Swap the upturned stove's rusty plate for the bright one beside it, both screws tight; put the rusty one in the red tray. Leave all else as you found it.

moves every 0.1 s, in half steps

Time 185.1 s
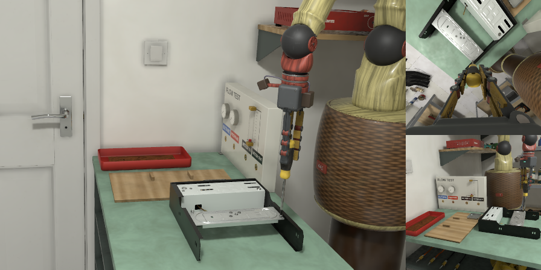C516 R560598555501600502545498589031e607450603

R501504504498592500500
R501504504498616500500
R500504502500620500500
R502504501500622500500
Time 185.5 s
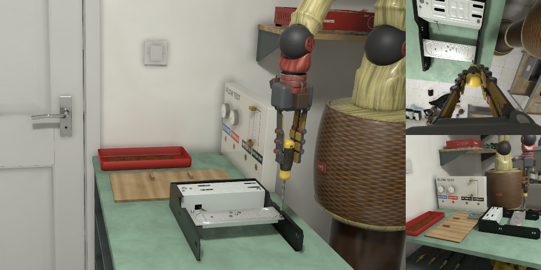C516 R559599555502600500594498534031e606450604

R503504503500622502500
R503504505499622502500
R503504505499622502500
R501504504499622502500
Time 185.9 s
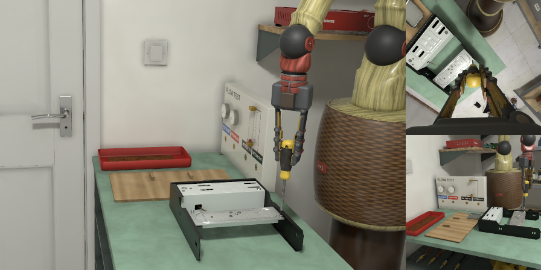C516 R560599555502600499586498450031e607450604

R501504504500622500500
R501504504500622500500
R503504503500620502500
R503504503500620502500
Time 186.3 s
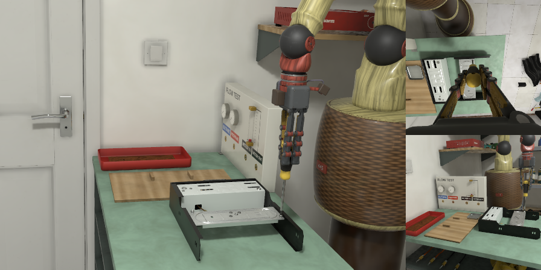C516 R559599555501600498517498402031e607449604

R503504505500622502500
R503504505500622502500
R503504503500622502500
R503504503500622502500
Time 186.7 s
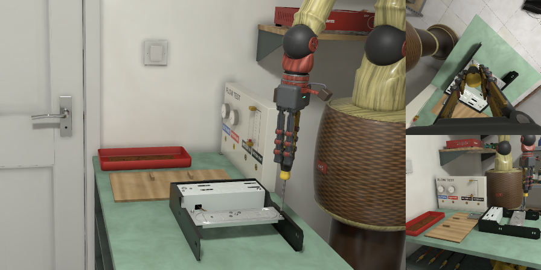C516 R560599555499600499436498423031e607449604

R503504503500622502500
R503504505500622500500
R501504506500622500500
R503504503500622500500
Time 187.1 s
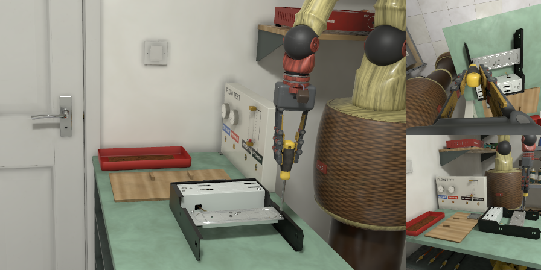C516 R559599555498600500400498500031e607449604

R503504503500614502500
R503504503500572502500
R503504503500528500500
hold
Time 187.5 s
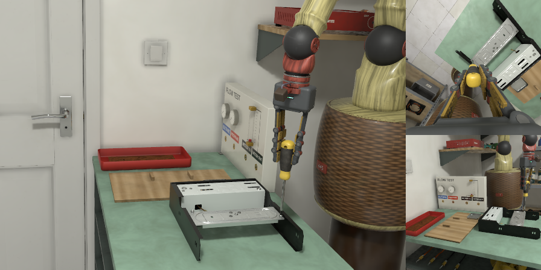C516 R560599555498600501414498551031e607449603

hold
R503494505498502500500
R503484505498494500500
R503482503500452500500
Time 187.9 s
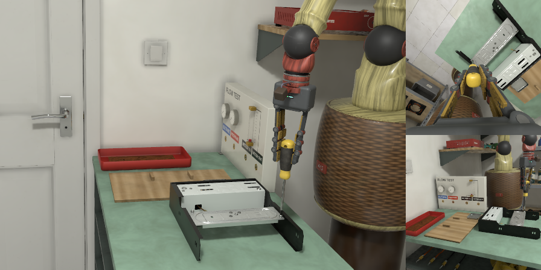C516 R560598555499600501413498550031e608449604

R503488503500408500500
R503496503500386500500
R500496502500382500500
R500496502500382500500
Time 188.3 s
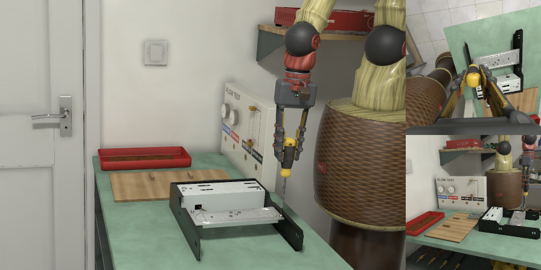C516 R560597555498600500403498477031e608448605

R501496504500380500500
R501496504500380498500
R501496504500380498500
R501496504500382500500
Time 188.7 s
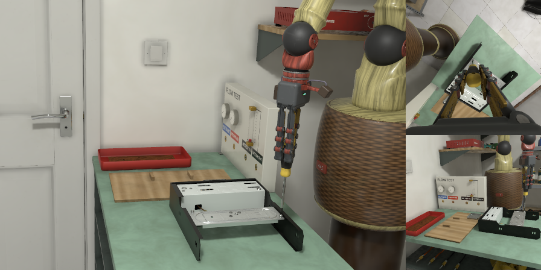C516 R560597556499600499455499411031e608448605

R500496502498380500500
R502496501500380500500
R503496503500380500500
R500496502500380500500
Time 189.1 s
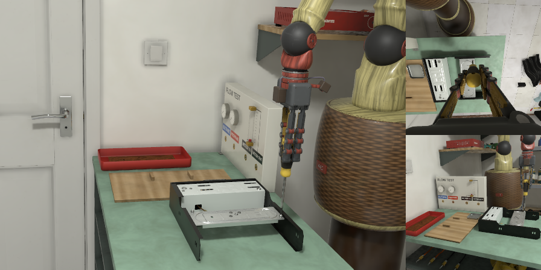C516 R560597555501600498539498408031e607448605

R500496502500380500500
R501498504500382500500
R503498503500382500500
R502496501500380500500
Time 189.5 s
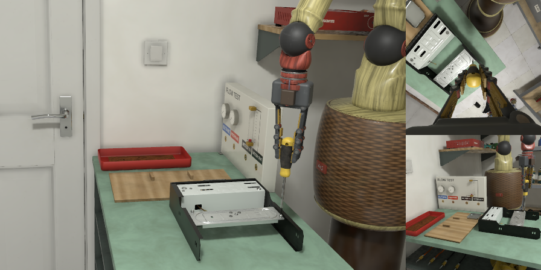C516 R560597556502600500596498471031e607448604

R500496502500380500500
R500496502500380500500
R501496504500380500500
R503496503500380500500
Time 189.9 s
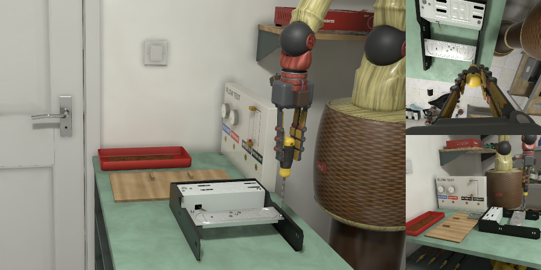C516 R559597555501600501584498555031e607448604

R503498503500390500500
R502508501500430500500
R500516502498480500500
R501512504498544500500
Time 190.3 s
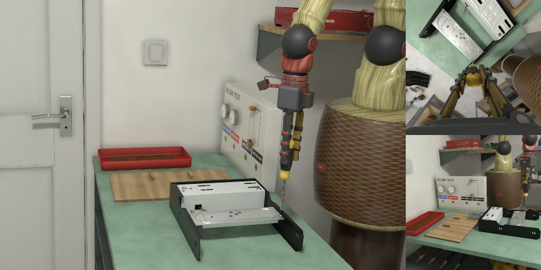C516 R560599555501600501546499589031e606449603

R501504506500592500500
R503504503500616500500
R503504503500622500500
R503504503500622500500
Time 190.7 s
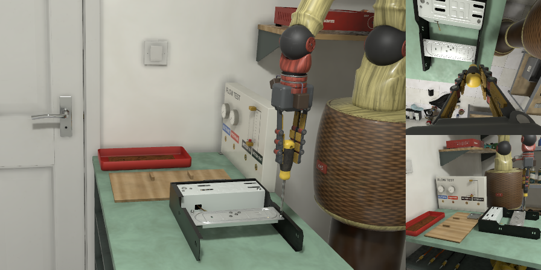C516 R559599555502600500594498534031e606449603

R503504503500622500500
R503504503500622500500
R503504505500622500500
R503504505498622500500
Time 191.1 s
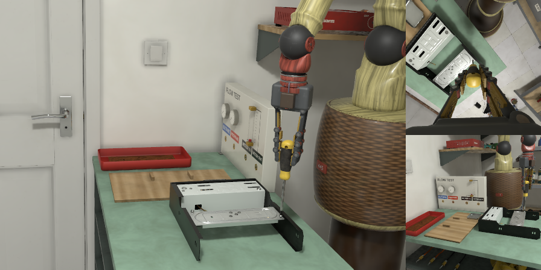C516 R559599555502600500591498460031e605449603

R503504505498622500500
R503504503500622500500
R503504503500622500500
R503504503500620502500
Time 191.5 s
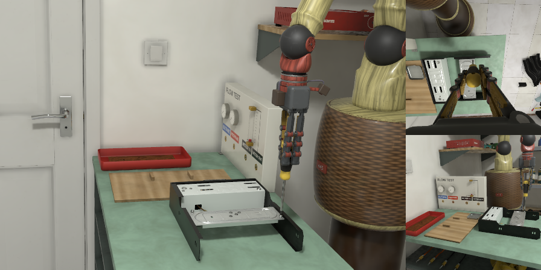C516 R559599555501600498517498401031e606448603

R503504503499620502500
R503504503499622502500
R503504503499622502500
R503504503500622502500
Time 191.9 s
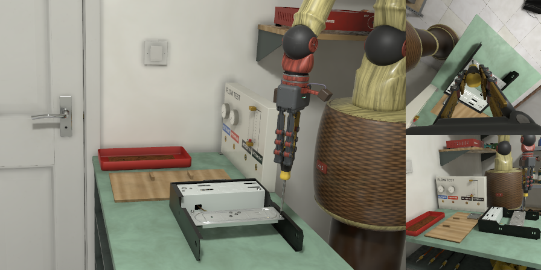C516 R560599555499600499436498423031e606448603

R501504504500622500500
R501504504500622500500
R501504504500622502500
R503504503500622502500
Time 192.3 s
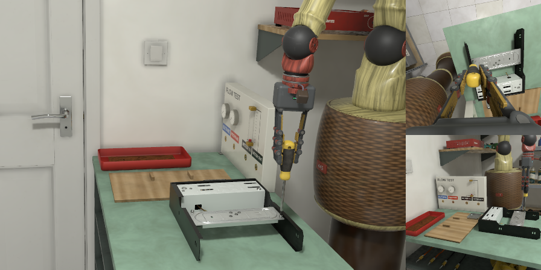C516 R559599555499600500400499500031e606448602

R503504505500614502500
R503504505500572502500
R503504505500528502500
Re511528510
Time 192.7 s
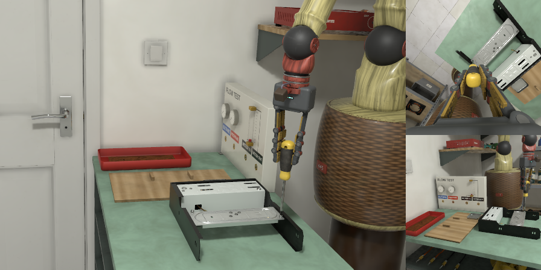C516 R560599555499600501414499550031e606448602

hold
hold
hold
R501494504500502500500
